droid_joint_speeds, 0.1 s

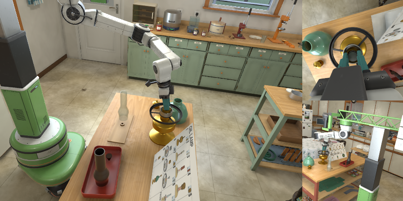R joints -18 75 95 76 -65 -73 -55, 875 -230 228, 25 -5 -97, -13 -99 1, 29. Torso joints 609. Base. Camera 782 -1097 840, 0 83 -56, 99 6 9

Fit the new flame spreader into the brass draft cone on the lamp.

[0.03, -0.02, 0.00, -0.05, 0.02, 0.02, 0.01, 0.75, 0.000, 0.000, 0.000, 0.00]
